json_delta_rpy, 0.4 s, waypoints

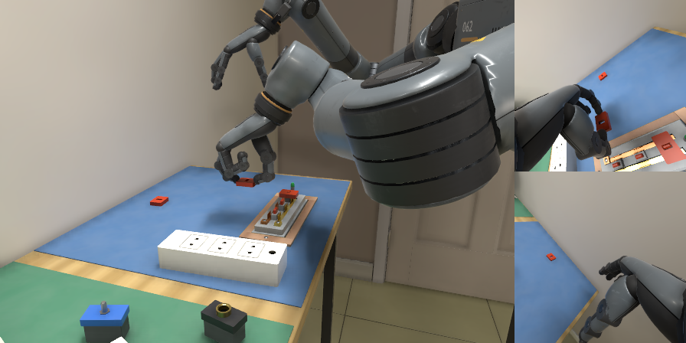R 533 -288 229, 0 0 -100, 100 0 0, 96, tips 17 -13 122, 29 106 123, 6 107 125, -18 107 121. L 499 -22 70, -6 2 -100, -99 13 6, 16, tips 17 -23 108, 26 -67 109, 6 -45 64, -13 -42 57. Base. Camera 425 622 296, 8 -95 -30, -100 -8 -1

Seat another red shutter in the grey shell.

{"right": {"position": {"x": 0.0, "y": -0.1, "z": -0.3}}, "left": {"position": {"x": -63.0, "y": -12.3, "z": -17.7}, "rotation": {"roll": 0.3, "pitch": 1.9, "yaw": 2.4}, "grip": 0.01, "thumb": {"thumb_x": 0.9, "thumb_y": -4.7, "thumb_z": -1.6}, "index": {"index_x": -1.0, "index_y": 6.9, "index_z": -2.8}, "middle": {"middle_x": 0.0, "middle_y": 0.0, "middle_z": -0.1}, "ring": {"ring_x": 0.2, "ring_y": 0.7, "ring_z": 0.6}}, "base": {"forward": 0.6, "left": 0.0, "turn_left": 0.0}}
